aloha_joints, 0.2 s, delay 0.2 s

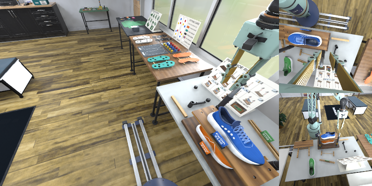R joints -18 7 117 -8 51 57, 586 139 408, 12 -8 -99, 57 82 0, 38. Torso joints 23. Base. Head 37 48. Camera 43 259 731, 53 41 -74, 61 -80 0
[-0.309, 0.128, 2.039, -0.143, 0.892, 0.998, 0.22, 0.023, 0.000, 0.000, 0.000, 0.651, 0.837]

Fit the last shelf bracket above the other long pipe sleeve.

[-0.308, 0.126, 2.041, -0.142, 0.890, 0.997, 0.22, 0.023, 0.034, 0.048, 0.000, 0.649, 0.837]
